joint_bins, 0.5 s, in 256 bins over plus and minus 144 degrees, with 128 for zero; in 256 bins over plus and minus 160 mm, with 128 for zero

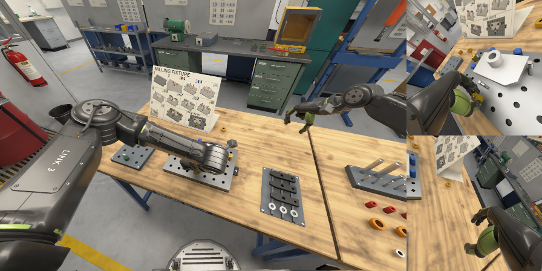R joints 93 71 -93 86 98 -53 -12, 540 -402 166, 0 0 -100, 91 42 0, 52, tips 15 13 124, 23 80 125, 6 81 126, -10 40 66, -21 39 60. L joints 90 7 -110 109 62 -103 145, 403 21 63, 0 2 -100, -76 -65 -1, 13, tips 14 -32 124, 23 -59 125, 5 -61 125, -10 -43 56, -22 -42 51. Torso joints 460. Base. Head -1 46. Camera 104 -4 570, 69 -1 -72, -2 -100 0

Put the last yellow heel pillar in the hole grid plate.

128 128 128 128 128 128 128 138 128 128 128 128 128 128 128 128 128 128 128 128 128 128 128 127 128 127 127 127 129 128 0 128 128 128 128 128 128 128 128 128 128 128 128 128 128 128 128 128 128 128 128 128
